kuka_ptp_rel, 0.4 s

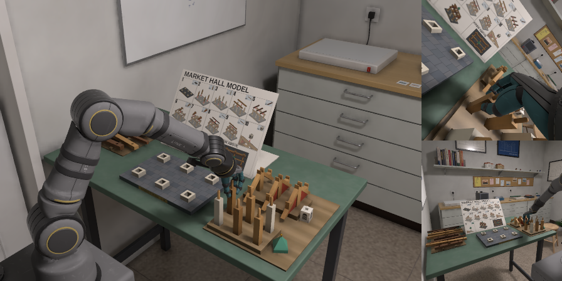R joints 20 20 -2 107 38 22 -53, 527 -130 93, 0 0 -100, 100 0 0, 15, tips 13 26 105, 18 54 105, 3 53 106. Torso joints 507. Base. Camera -295 -701 803, 69 54 -48, 62 -79 0

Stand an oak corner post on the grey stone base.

PTP_REL {A1 -0.62, A2 -0.76, A3 -0.69, A4 -0.20, A5 -0.96, A6 0.85, A7 1.20}
GRIP(0.1)
SET_thumb({thumb_x 1.1, thumb_y 9.3, thumb_z -3.8})
SET_index({index_x 0.0, index_y -3.8, index_z -1.4})
SET_middle({middle_x -0.1, middle_y 0.7, middle_z -1.4})
